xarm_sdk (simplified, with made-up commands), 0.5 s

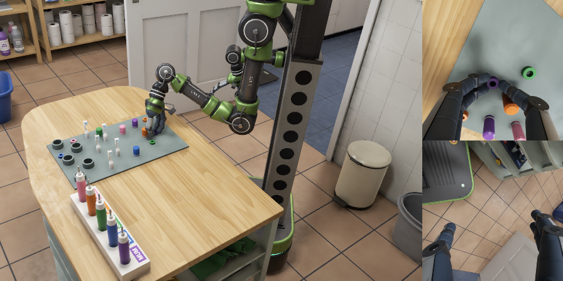R 184 -220 760, 37 0 -93, 93 0 37, 126, tips 0 -75 146, 12 74 147, -12 74 147. L 429 251 844, 1 0 -100, 34 94 0, 14, tips 0 18 145, 12 -12 146, -12 -13 146. Base. Camera 103 1579 1806, 6 -80 -59, -99 -12 6
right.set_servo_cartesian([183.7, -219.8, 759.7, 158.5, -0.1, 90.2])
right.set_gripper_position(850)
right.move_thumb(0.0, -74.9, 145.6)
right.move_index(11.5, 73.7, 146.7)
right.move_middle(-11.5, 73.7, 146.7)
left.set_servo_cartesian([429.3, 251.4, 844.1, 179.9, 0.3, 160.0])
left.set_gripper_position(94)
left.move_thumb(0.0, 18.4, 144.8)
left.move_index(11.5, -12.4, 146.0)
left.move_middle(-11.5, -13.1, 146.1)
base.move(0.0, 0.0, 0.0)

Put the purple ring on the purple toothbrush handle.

right.set_servo_cartesian([184.0, -219.8, 759.7, 158.6, 0.0, 90.2])
right.move_index(11.5, 73.6, 146.8)
right.move_middle(-11.5, 73.6, 146.8)
left.set_servo_cartesian([427.8, 269.4, 868.0, 180.2, 0.1, 160.0])
left.set_gripper_position(0)
left.move_thumb(0.0, 12.9, 143.3)
left.move_index(11.5, -9.4, 145.3)
left.move_middle(-11.5, -10.1, 145.4)
base.move(0.0, -0.1, 0.0)
